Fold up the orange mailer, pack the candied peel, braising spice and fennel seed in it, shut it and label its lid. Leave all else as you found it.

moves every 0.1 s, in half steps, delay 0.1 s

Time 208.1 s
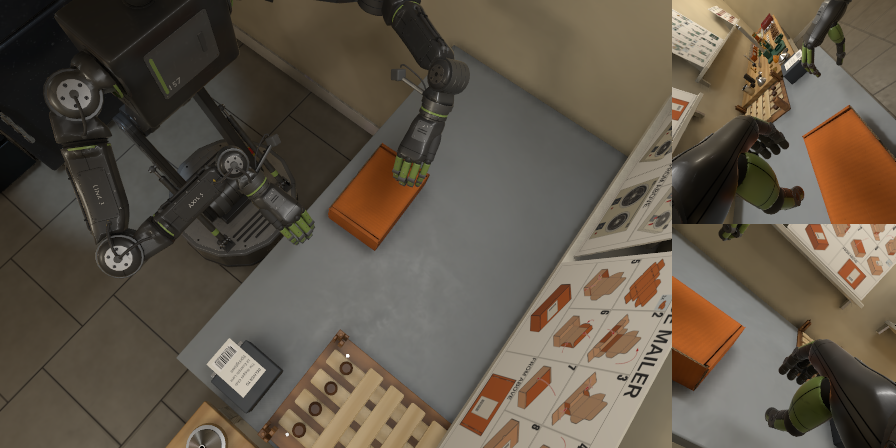C572 R480764334526595480575467443047t515516625i521578625m504578625r488578622l473580609e393738311 L545741364506599485552510585053t515487624i521420626m504419625r487419622l473417610e528706458

R404502403477502471500e335460486
R404504403477502471500e343450501
R406504402479502473500e358440512
R406504402479502473500e378434519
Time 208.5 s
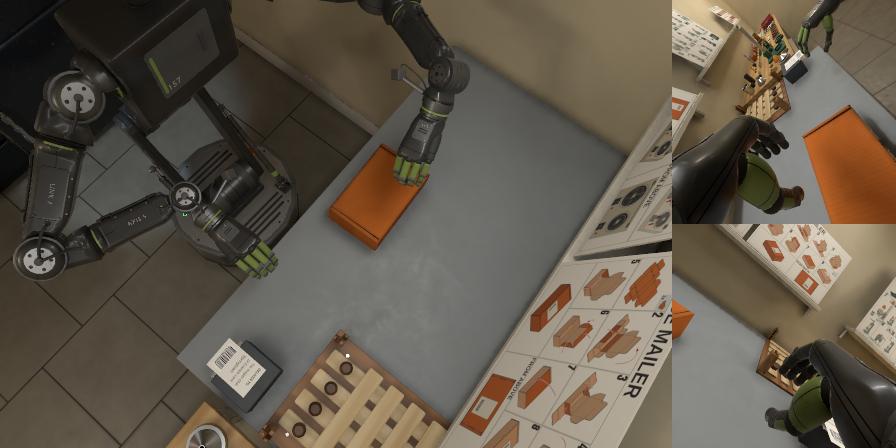C572 R459765310546581464564441450047t515516625i521578625m504578625r488578622l473580609e351726308 L545741364506599485552510585053t515487624i521420626m504419625r487419622l473417610e528706458

R406502402477502471500e402434522
R407504403477500471500
R409504404479500473500
R409502404479500473500
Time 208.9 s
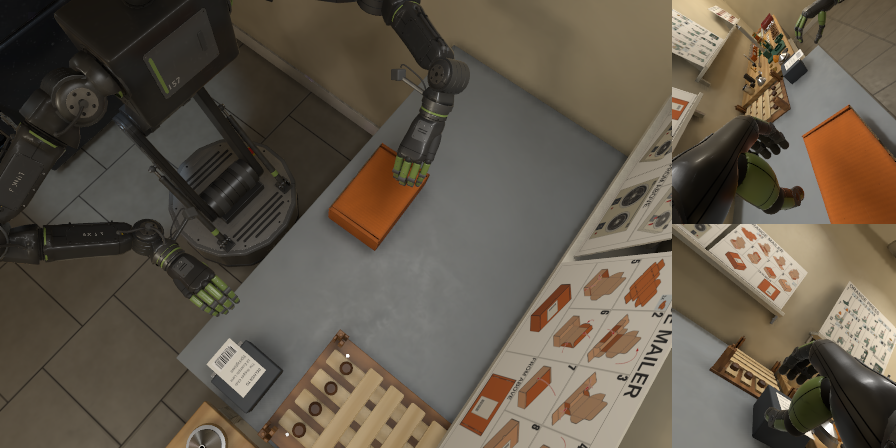C572 R442765290559566453552425459047t515516625i521578625m504578625r488578622l473580609e336716312 L545741364506599485552510585053t515487624i521420626m504419625r487419622l473417610e528706458

R413502411479500473500
R446500446486500482500
R482498484
hold
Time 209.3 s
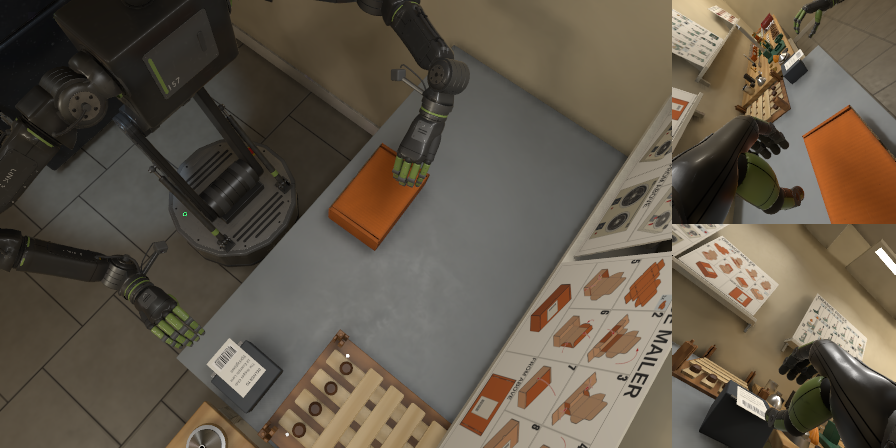C572 R427766275568550446540413469047t515516625i521578625m504578625r488578622l473580609e331710314 L545741364506599485552510585053t515487624i521420626m504419625r487419622l473417610e528706458

hold
R500496503
hold
L500498503
L502498504
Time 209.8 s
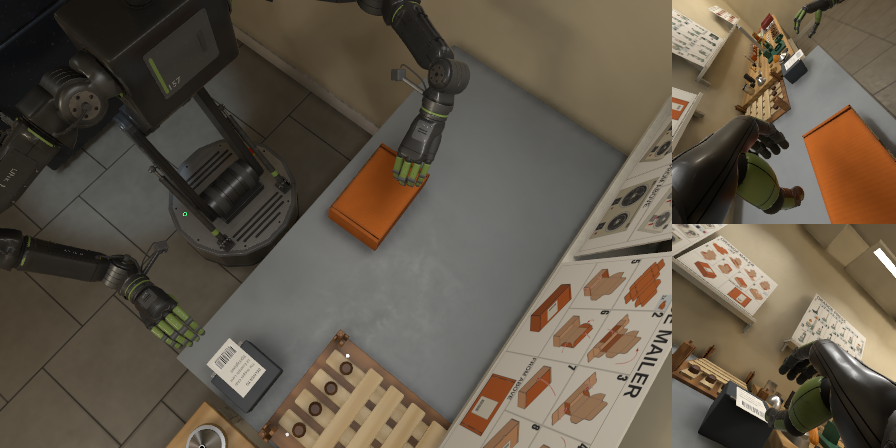C572 R428765275568550446539413469047t515516625i521578625m504578625r488578622l473580609e331711314 L545741364506599485552510585053t515487624i521420626m504419625r487419622l473417610e528706458

hold
L499498504
hold
hold
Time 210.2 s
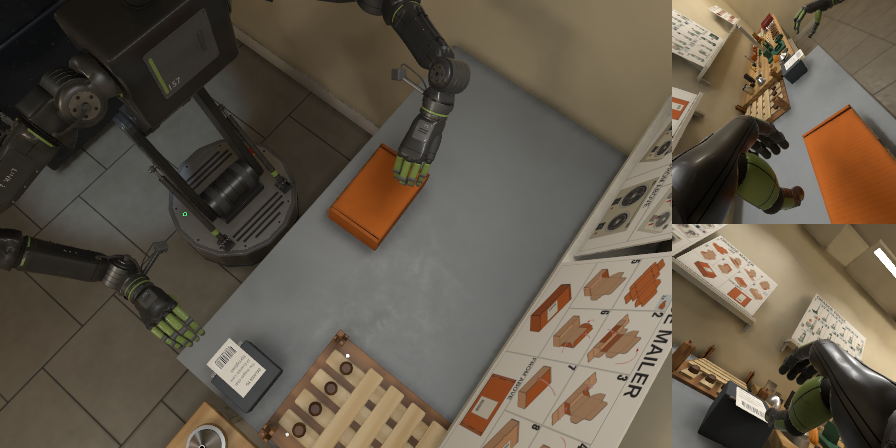C572 R428765275568550446539414469047t515516625i521578625m504578625r488578622l473580609e331711314 L546741364506599485552510585053t515487624i521420626m504419625r487419622l473417610e528706458

R508526491t500505500i500495500m500495500r500495500l500494500
R514552478
R521560471t500505500i500495500m500495500r500495500l500494500
R527550467500502500500t500505500i500495500m500495500r500494500l500494500
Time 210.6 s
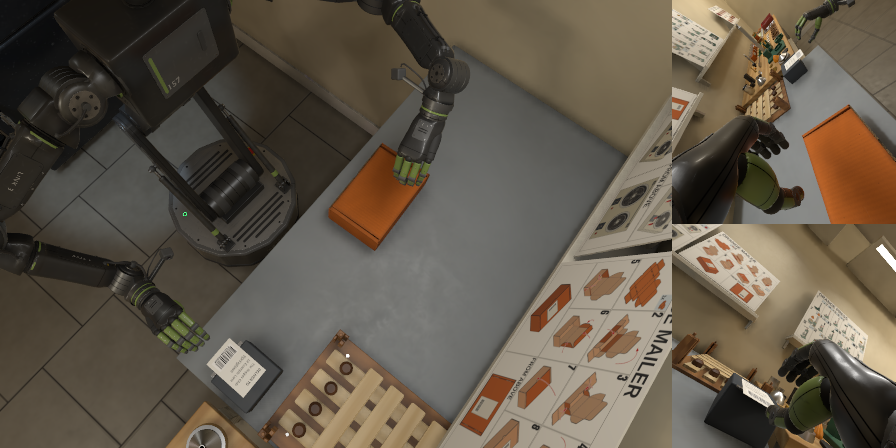C572 R430774271568550446539413469038t515520625i521573625m504573625r488573622l473574609e335719313 L546741365506599485552510585053t515487624i521420626m504419625r487419622l473417610e528706458

R532532470t500505500i500496500m500495500r500494500l500495500e536540492
R535514473t500505500i500495500m500495500r500494500l500495500
R530504479t500505500i500495500m500495500r500494500l500495500
R522500485t500505500i500496500m500495500r500494500l500495500
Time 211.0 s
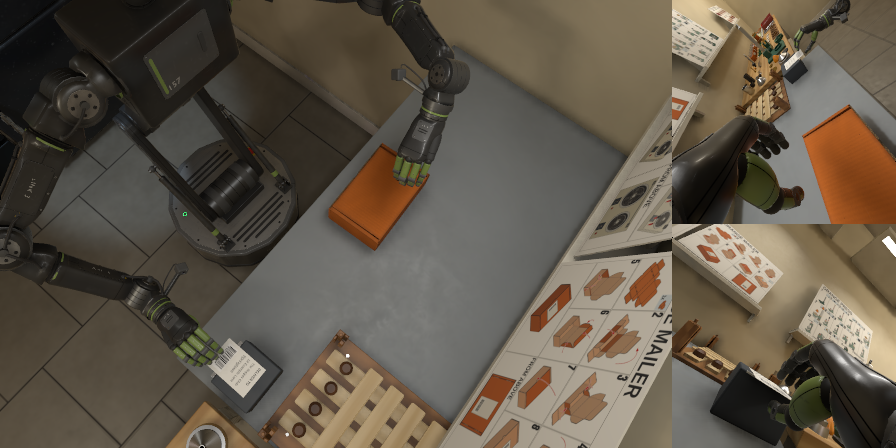C572 R437779265568550446539413469027t515525625i521568625m504567625r488567622l473569609e341725312 L546741364506599485552510585053t515487624i521420626m504419625r487419622l473417610e528706458

R510498492t500505500i500495500m500495500r500494500l500495500
Rt500505500i500495500m500495500r500494500l500496500
Rt500505500i500495500m500495500r500494500l500496500
R500496503t499505500i500495500m500495500r500494500l500496500
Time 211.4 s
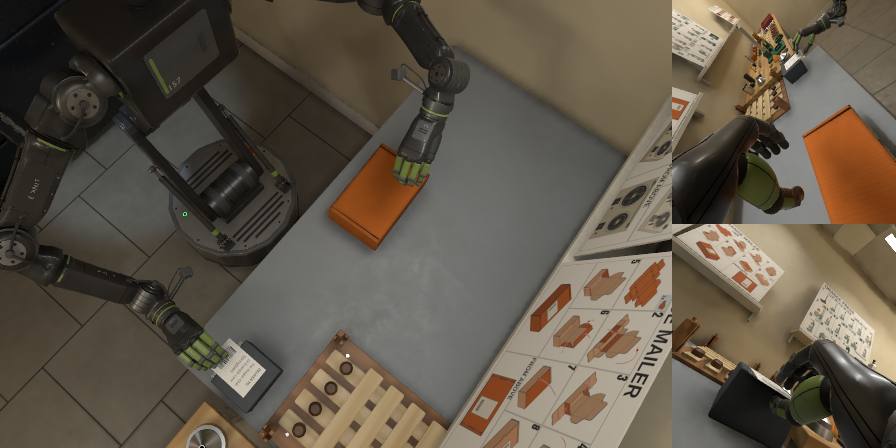C572 R439780263567550446539414468015t516531625i521562625m504561625r488559622l473563609e343727312 L546741364506599485552510585053t515487624i521420626m504419625r487419622l473417610e528706458

Rt499506500i500495500m500495500r500494500l500496500
Rt500506500i500495500m500495500r500495499l500496500
Rt500506500i500495500m500495500l500496500
Rt500506500i500495500m500495500l500495500
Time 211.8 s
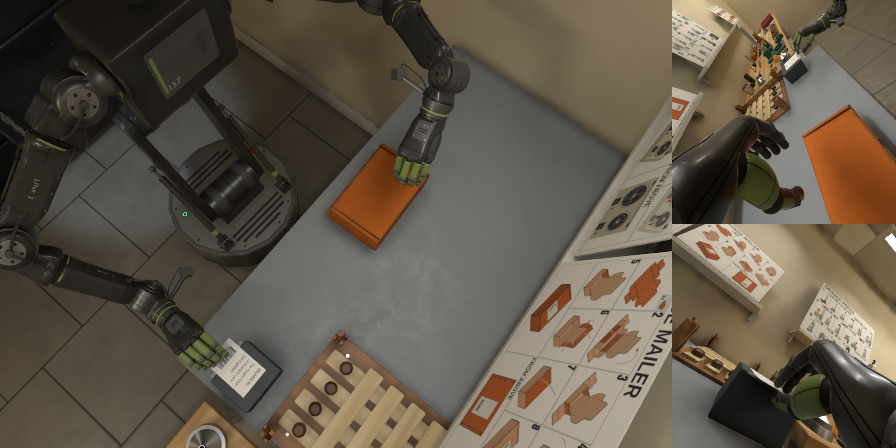C572 R439780263567550446539414468003t515538625i521556626m504555626r488552622l473558609e343727312 L546741365506599485552510585053t515487624i521420626m504419625r487419622l473417610e528706458

Rt500505498i500498499m500499499l500494500
Rt501511496i500496498m500498498
Rt502517493i499493496m500496497r500498499
Rt502517493i499491496m500494497
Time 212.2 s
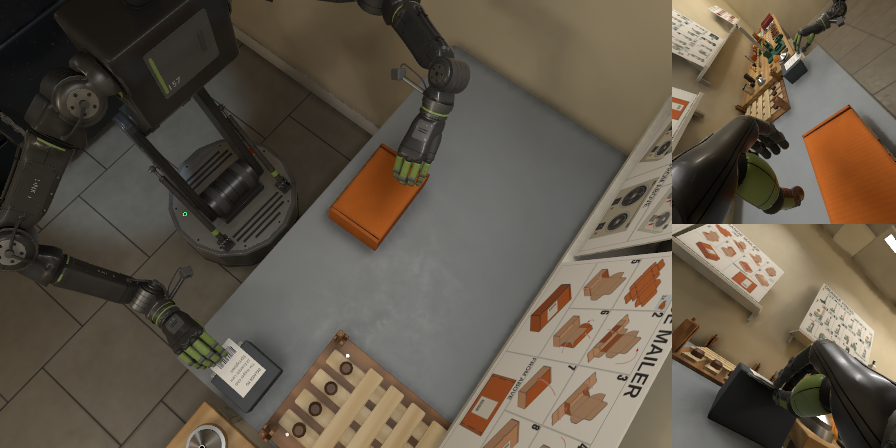C572 R439779263567550446539413469000t515541624i521554625m504555625r488552621l473551609e343727312 L546741365506599485552510585053t515487624i521420626m504419625r487419622l473417610e528706458

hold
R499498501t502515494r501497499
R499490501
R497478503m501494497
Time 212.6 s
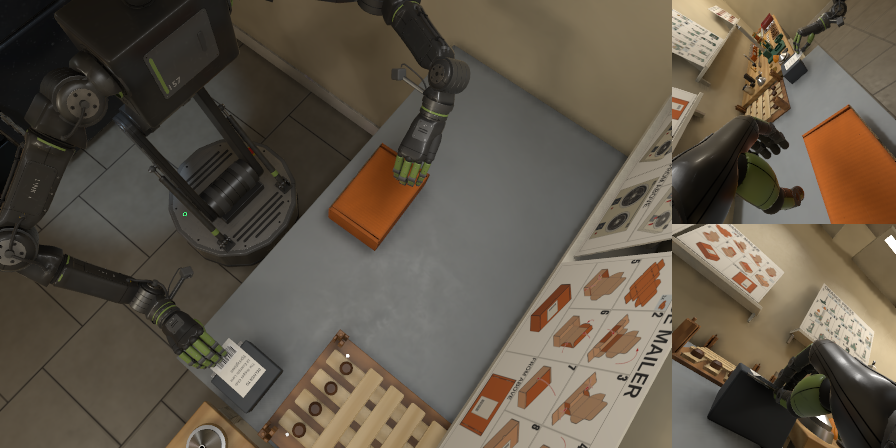C572 R439779263567550445539413469000t515542624i520554625m504554625r488552621l473551609e343727312 L546741365506599485552510585053t515487624i521420626m504419625r487419622l473417610e528706458

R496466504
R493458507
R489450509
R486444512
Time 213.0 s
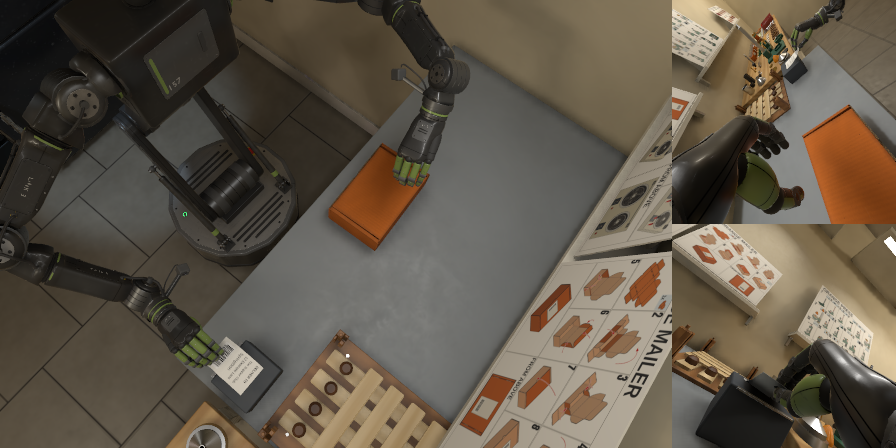C572 R438772264567550446539414468000t515543624i520553625m504553625r488550620l473551609e340722312 L546741364506599485552510585053t515487624i521420626m504419625r487419622l473417610e528706458

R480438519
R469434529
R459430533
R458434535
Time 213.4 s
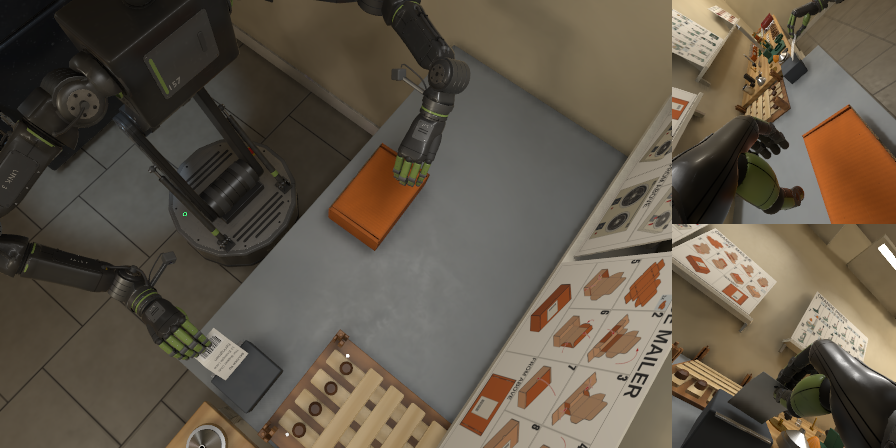C572 R433759268567550446539414468000t515543624i520554625m504553625r488550620l473551609e333712313 L546741364506599485552510585053t515487624i521420626m504419625r487419622l473417610e528706458

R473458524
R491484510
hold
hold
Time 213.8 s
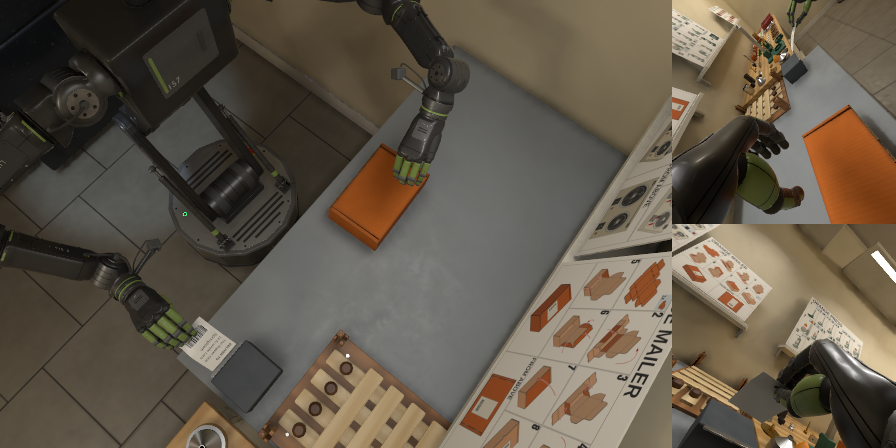C572 R428752272567550446539414468000t515543624i520554625m504553625r488550620l473551609e328702315 L546741365506599485552510585053t515487624i521420626m504419625r487419622l473417610e528706458

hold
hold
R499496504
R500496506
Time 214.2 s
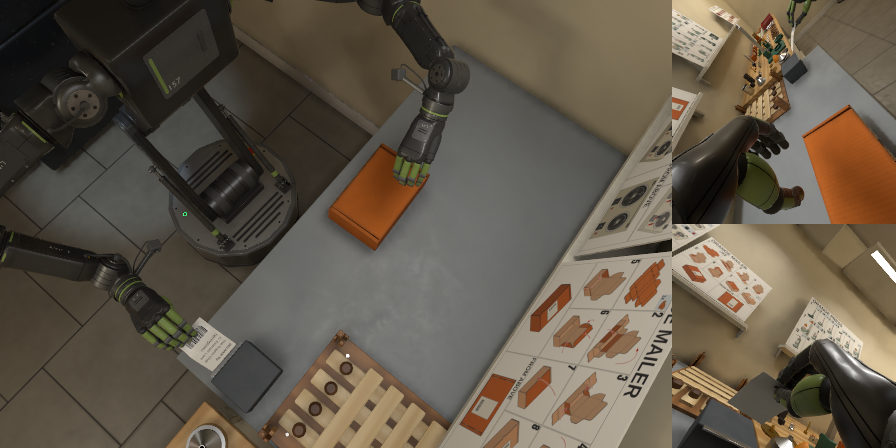C572 R428752272567550446539414468000t515543624i520554625m504553625r488550620l473551609e328702315 L546741364506599485552510585053t515487624i521420626m504419625r487419622l473417610e528706458

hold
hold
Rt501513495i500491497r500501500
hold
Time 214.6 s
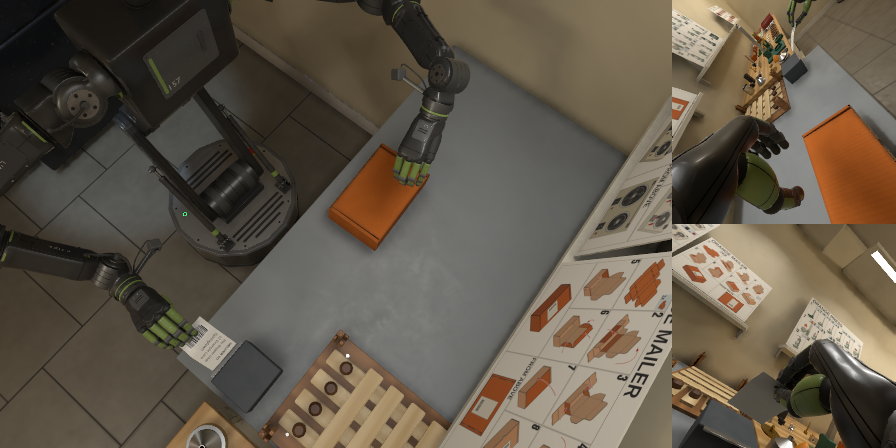C572 R428752272567550446539414468000t515543624i520554625m504553625r488550620l473551609e328702315 L546741364506599485552510585053t515487624i521420626m504419625r487419622l473417610e528706458

R521498522 L504510517506492503500t500495500i500505500m500505500r500505500l500504500
R559498554 L512532540517478505500
R589498578499498501500 L520550558524468506500t500495500r500505500
R596496584 L522556563526466507500t500496500i500502500m500501500r500502500l500502500
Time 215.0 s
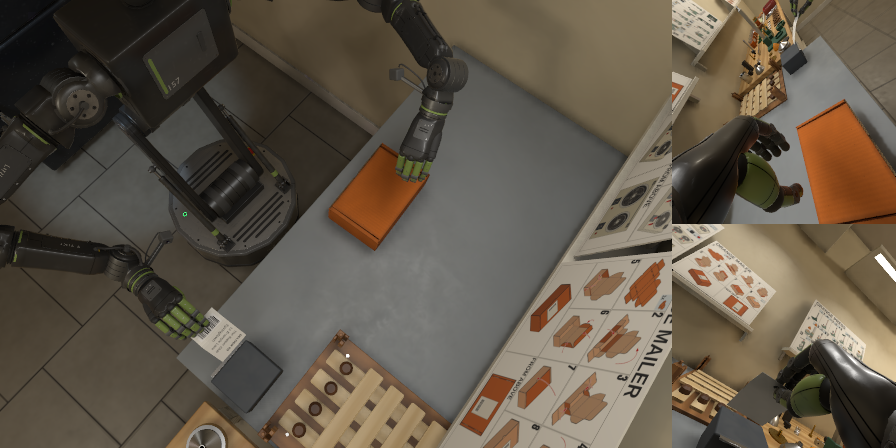C572 R437752279567550446539414469000t515543624i521553625m504553625r488551620l473551609e330706314 L547745370505600494543503590045t515483624i521424626m504424625r487423622l473420609e528707460

R595496586e561578483 L522556563527466508500t500501500
R595498586499498499500e573582485 L522556563527464508500t499500500m500501500
R596498584497498500500e582584490 L515542549522472506500
R594498584499498501500e592584499 L507518525t500499500
